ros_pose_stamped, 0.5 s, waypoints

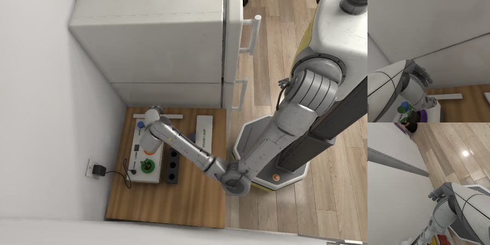R 119 -188 803, 81 51 -29, 8 -58 -81, 104, tips 9 -10 133, 25 112 135, 7 113 135, -11 113 131. L 582 322 1029, 2 -33 -94, -69 68 -26, 38, tips 14 -23 134, 25 -77 136, 7 -77 135, -11 -44 72. Base. Camera 182 645 2046, 27 -30 -92, -90 -41 -13
right_pose: {position: {x: 0.1187, y: -0.1882, z: 0.8031}, orientation: {x: -0.782, y: 0.180, z: -0.422, w: 0.422}}
right_gripper: {position: 0.1037}
right_thumb: {thumb_x: 0.0088, thumb_y: -0.0100, thumb_z: 0.1331}
right_index: {index_x: 0.0249, index_y: 0.1123, index_z: 0.1349}
right_middle: {middle_x: 0.0065, middle_y: 0.1127, middle_z: 0.1353}
right_ring: {ring_x: -0.0114, ring_y: 0.1131, ring_z: 0.1313}
left_pose: {position: {x: 0.5815, y: 0.3220, z: 1.0288}, orientation: {x: 0.368, y: -0.914, z: 0.161, w: 0.052}}
left_gripper: {position: 0.0378}
left_thumb: {thumb_x: 0.0141, thumb_y: -0.0233, thumb_z: 0.1343}
left_index: {index_x: 0.0253, index_y: -0.0773, index_z: 0.1358}
left_middle: {middle_x: 0.0066, middle_y: -0.0774, middle_z: 0.1353}
left_ring: {ring_x: -0.0108, ring_y: -0.0435, ring_z: 0.0718}
base: {forward: 0.0000, left: 0.0000, turn_left: 0.000}

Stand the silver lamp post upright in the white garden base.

right_pose: {position: {x: 0.1189, y: -0.1887, z: 0.8030}, orientation: {x: -0.782, y: 0.180, z: -0.422, w: 0.422}}
right_thumb: {thumb_x: 0.0088, thumb_y: -0.0099, thumb_z: 0.1331}
right_index: {index_x: 0.0249, index_y: 0.1122, index_z: 0.1349}
right_middle: {middle_x: 0.0065, middle_y: 0.1127, middle_z: 0.1354}
right_ring: {ring_x: -0.0114, ring_y: 0.1131, ring_z: 0.1314}
left_pose: {position: {x: 0.5904, y: 0.2542, z: 0.9448}, orientation: {x: 0.174, y: -0.985, z: 0.001, w: 0.000}}
left_thumb: {thumb_x: 0.0137, thumb_y: -0.0234, thumb_z: 0.1343}
left_middle: {middle_x: 0.0066, middle_y: -0.0776, middle_z: 0.1353}
left_ring: {ring_x: -0.0109, ring_y: -0.0435, ring_z: 0.0712}
